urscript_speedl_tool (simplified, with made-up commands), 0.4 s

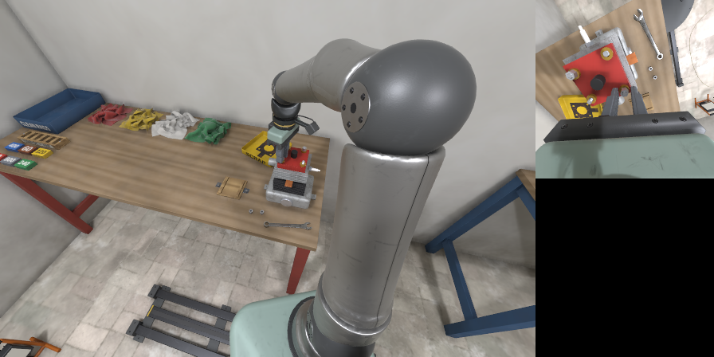R 46 459 505, -1 100 0, -54 -1 -84, 21. Head -10 48. Camera 680, 0 75 66, 100 0 0

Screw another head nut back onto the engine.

speedl(in_tool([0.002, 0.000, -0.001, 0.01, 0.02, -2.13]), a=5)
rq_move(206)
set_head([0.00, 0.00])
